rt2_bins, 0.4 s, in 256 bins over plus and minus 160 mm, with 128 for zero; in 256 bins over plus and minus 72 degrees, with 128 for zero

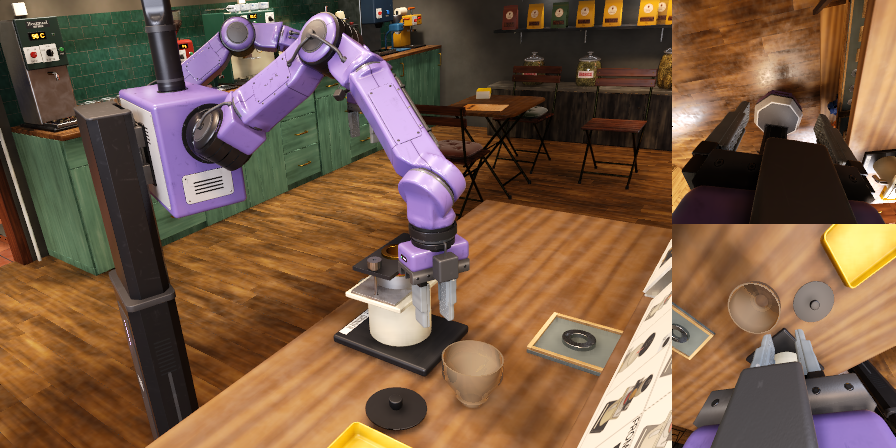R 201 -716 166, 1 0 -100, -98 19 -1, 32. L 586 35 254, 0 0 -100, 0 -100 0, 94. Base. Camera -288 -1295 633, 46 81 -38, 85 -52 -8

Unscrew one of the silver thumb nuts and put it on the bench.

0 127 150 147 128 128 99 169 128 128 128 128 128 128 0 128 128 128
